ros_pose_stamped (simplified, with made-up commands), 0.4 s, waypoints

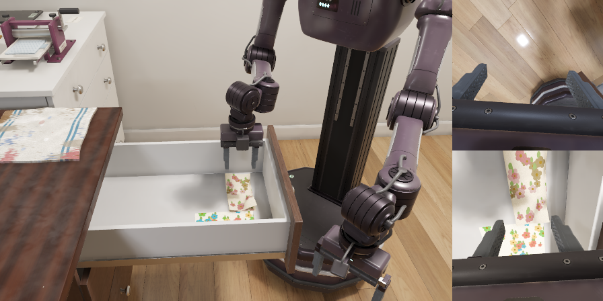R 427 -76 678, 0 0 -100, -70 71 0, 64. L 593 327 676, 0 0 -100, 0 -100 0, 110. Camera 1093 452 1331, -61 -53 -58, -66 75 1
right_pose: {position: {x: 0.4270, y: -0.0763, z: 0.6780}, orientation: {x: 0.381, y: -0.925, z: 0.002, w: 0.002}}
right_gripper: {position: 0.0638}
left_pose: {position: {x: 0.5925, y: 0.3271, z: 0.6759}, orientation: {x: -1.000, y: 0.000, z: 0.001, w: 0.000}}
left_gripper: {position: 0.1100}

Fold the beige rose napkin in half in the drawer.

right_pose: {position: {x: 0.4435, y: -0.0833, z: 0.7406}, orientation: {x: 0.381, y: -0.925, z: 0.002, w: 0.002}}
right_gripper: {position: 0.1098}
left_pose: {position: {x: 0.5924, y: 0.3272, z: 0.6760}, orientation: {x: -1.000, y: 0.000, z: 0.001, w: 0.000}}
